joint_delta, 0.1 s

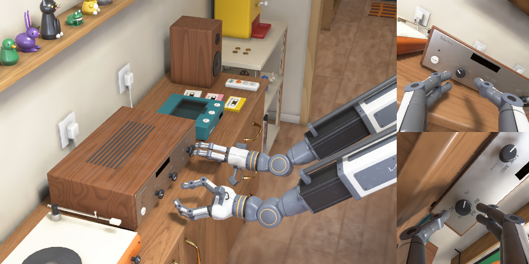R joints -24 57 138 45 40 -82, 720 11 803, 100 -5 -5, 7 71 70, 49, tips 0 -34 146, 12 32 146, -12 32 146. L joints 10 53 91 -20 36 131, 698 231 802, 100 -3 -5, -1 -91 42, 39, tips 0 28 145, 12 -27 146, -12 -27 146. Torso joints 610. Camera 249 1376 1718, 29 -81 -50, -94 -33 0

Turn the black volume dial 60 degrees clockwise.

R510507517493489502501t500500499i500500500m500500500 L500500500500500500501t500500500i500500500m500500500
